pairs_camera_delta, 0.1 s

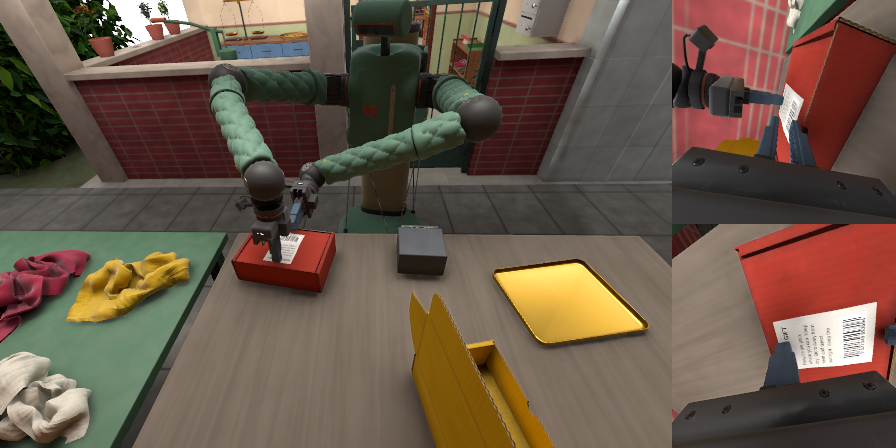R -151 84 776, 3 85 52, 24 -51 82, 0. L -122 0 864, -23 75 -62, 10 65 75, 16. Base. Camera 635, -6 -77 -63

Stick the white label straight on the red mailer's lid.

R: position x=+1 y=+1 z=+6 rotation rx=+0.1 ry=-0.1 rz=+0.1 | L: position x=+1 y=+6 z=+5 rotation rx=+0.0 ry=-0.1 rz=+0.0 | base forward=+0 left=+0 turn_left=+0.0
